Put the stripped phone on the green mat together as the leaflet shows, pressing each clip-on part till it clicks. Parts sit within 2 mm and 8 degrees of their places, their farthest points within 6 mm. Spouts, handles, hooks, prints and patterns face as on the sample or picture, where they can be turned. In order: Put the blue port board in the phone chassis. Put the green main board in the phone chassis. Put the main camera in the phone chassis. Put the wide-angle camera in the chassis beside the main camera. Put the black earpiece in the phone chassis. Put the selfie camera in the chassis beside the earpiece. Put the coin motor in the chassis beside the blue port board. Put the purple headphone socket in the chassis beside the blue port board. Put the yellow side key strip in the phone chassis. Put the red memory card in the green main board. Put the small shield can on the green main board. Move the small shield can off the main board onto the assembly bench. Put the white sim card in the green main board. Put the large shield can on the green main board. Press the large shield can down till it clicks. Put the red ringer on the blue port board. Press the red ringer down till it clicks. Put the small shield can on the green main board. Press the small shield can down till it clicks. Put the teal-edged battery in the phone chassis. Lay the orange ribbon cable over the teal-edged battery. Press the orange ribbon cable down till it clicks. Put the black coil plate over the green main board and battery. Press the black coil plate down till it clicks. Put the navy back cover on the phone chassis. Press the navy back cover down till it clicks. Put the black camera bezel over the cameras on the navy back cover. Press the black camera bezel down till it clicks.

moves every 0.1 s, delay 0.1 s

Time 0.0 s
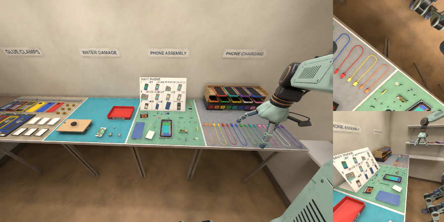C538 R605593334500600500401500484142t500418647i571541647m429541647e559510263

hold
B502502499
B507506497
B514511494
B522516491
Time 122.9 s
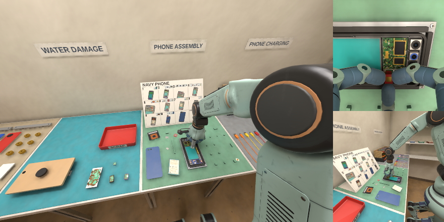C538 R541635346499600500536500593011t500487632i512507632m488506632e549518279

R500503500
hold
hold
hold
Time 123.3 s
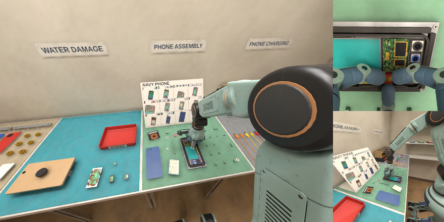C538 R541637346500600500536500593011t500487632i512507632m488506632e549518279

Rt500501500i498499499m502499499
Rt500501500i499500500m501500500
Rt500498500i502501500m498501500
Rt500497500
hold
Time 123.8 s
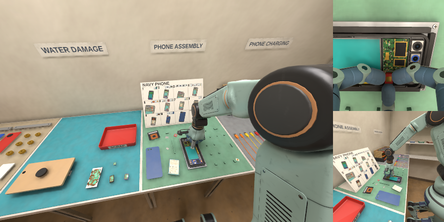C538 R541637346500600500536500593014t500485632i513507632m487507632e549518279

Ri501501500m498501500
Rt500499500
hold
Rm499501501
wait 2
R500499500
R500496500
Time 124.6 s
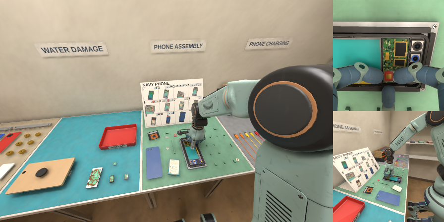C538 R541636346500600500536500593017t500483632i514508632m485509633e549518279

R500493500
R500492500
R500495500
hold
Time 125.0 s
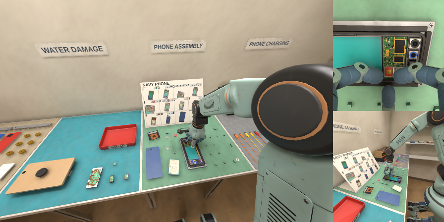C538 R541634346500600500536500593017t500483632i514508632m485509633e549517278

hold
R491498499500494500500t500498501i502501501m499501500
R480497497500488500500
R468497495500480500500
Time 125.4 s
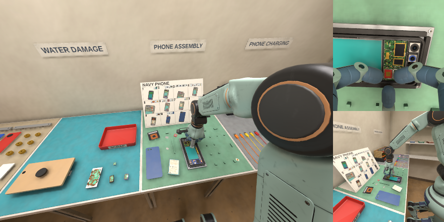C538 R538633345500600500530500595019t500483633i515508632m485509633e548517277

R460499494500474500500
R456500493500472501500
R454500493499472501500
R455500493499472501500
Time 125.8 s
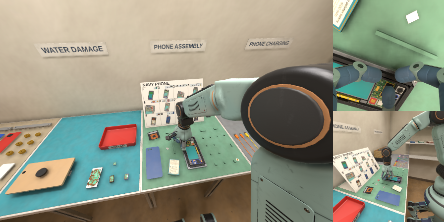C538 R521633343500600500492500600021t500482633i516509633m484509633e544517277

R458502494500473501500
R467507495500479501500
R478511497500486500500
R490508498500493500500
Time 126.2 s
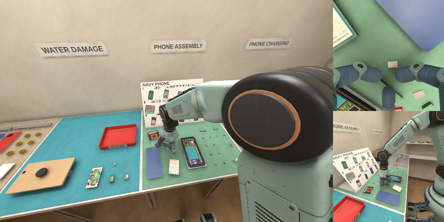C538 R504634340500600500458500591021t500482633i516509633m484509633e539519279

hold
hold
R500500500
hold
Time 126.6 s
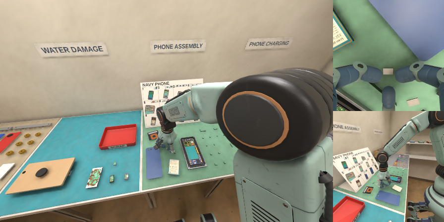C538 R503636340500600500455500589021t500482633i516509633m484509633e537520280

R500502500
R501505499
R501506499
R501505500
R500505500
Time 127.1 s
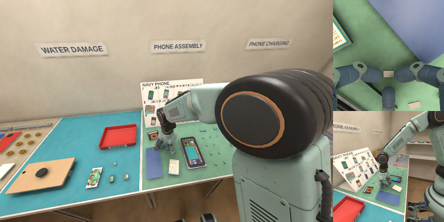C538 R503637340500600500455500589021t500482633i516509633m484509633e537521280

R500505500500500501500
R500505500
R500505500
R500504500
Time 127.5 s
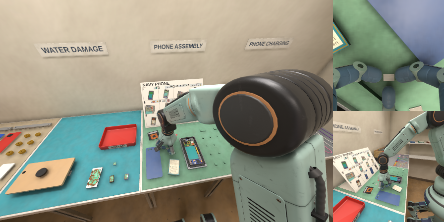C538 R503640340499600500455500589021t500482633i516509633m484509633e536521281

hold
R500502500
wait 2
Rt500505500i495498500m504497500
R500501500
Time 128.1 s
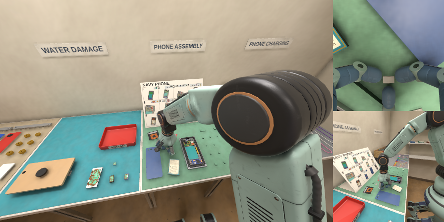C538 R503641340499600500455500589020t500482633i516509633m484509632e536522282

Rt500505500i495498500
Rt500504500i496497500m504498500
Rt500504500i496497500m504498500
Rt500500499i498499499m502499499
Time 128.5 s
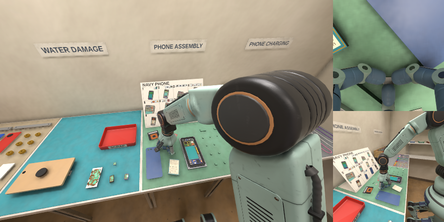C538 R503640340499600500455500589010t500487633i511507633m488507633e536522282

Rt500502498i496497497m504498497
Rt500502497
Ri496498497
hold
hold
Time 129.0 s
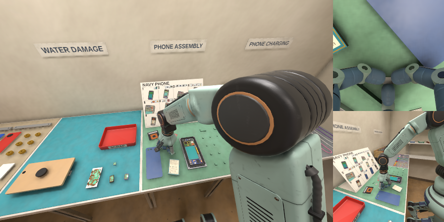C538 R503641340499600500455500589010t500487632i511506633m488506633e536522282

R500497500
R501493500
R504485501500498500500
R511480503500494500500
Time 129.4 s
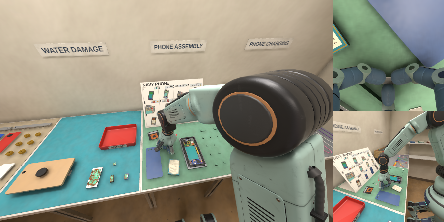C538 R503638340499600500454500589010t500487632i511506633m488506633e537520280

R525483507500486500500
R539490510500478500500
R546496511500474499500
R547499511500473499500
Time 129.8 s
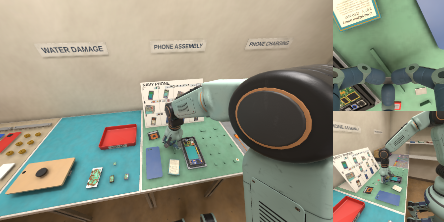C538 R514632342499600500438499578010t500487632i511506633m488506633e542518278

R547501511500473499500
R546502511500474499500
R535507508500480499500
R523511505500487500500
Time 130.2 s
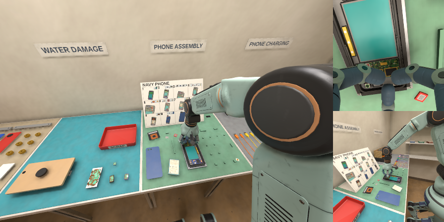C538 R534633347500600500412500548010t500487632i511506633m488506633e547518279

R511508503501493500500
hold
R500500500500500499500
hold
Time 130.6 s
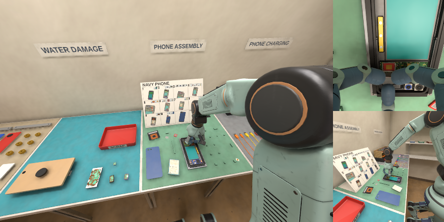C538 R540636349500600500407500536010t500487632i511506633m488506633e549519281

hold
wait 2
R500501500
R500502500
R500503500
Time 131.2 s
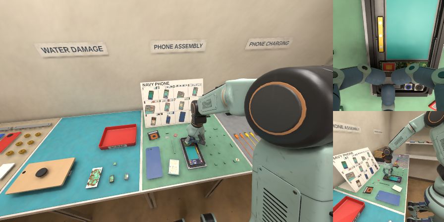C538 R541636349500600500407500536010t500487632i511506633m488506633e549519281

R499503500
hold
hold
hold
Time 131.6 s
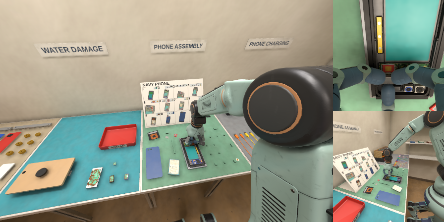C538 R540637349500600500407500536010t500487632i511506633m488506633e548519281

Rt500501500i498499499m502499499
Rt500501500i499500500m501500500
Rt500498500i502501500m498501500
Rt500496500i503502500m497502500
Rt500497500i504502500
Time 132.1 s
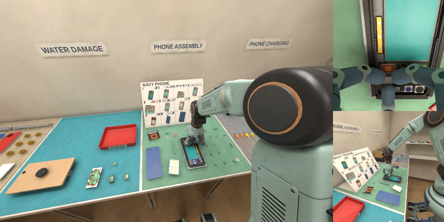C538 R540637349500600500407500537012t500486632i511507633m488507633e548519281

Rt500498500
hold
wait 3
R500499500
R500496500
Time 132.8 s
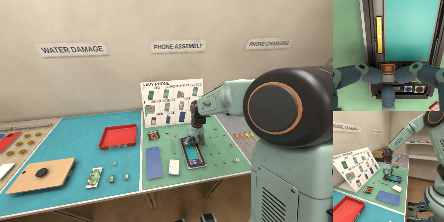C538 R540637349500600500407500537018t500483632i515509633m485508633e548519281

R500493500
R500492500
hold
hold
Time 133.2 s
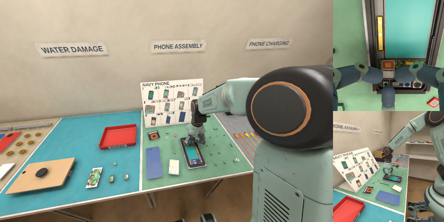C538 R540634349500600500407500537018t500483632i515509633m485508633e549519280

R500500500
hold
R500500500500501501500t500501500i499499499m501500499
R498501500501507500500t500504498i495497497m505497497
R497502500502513499500t500501500i499500500m501500500
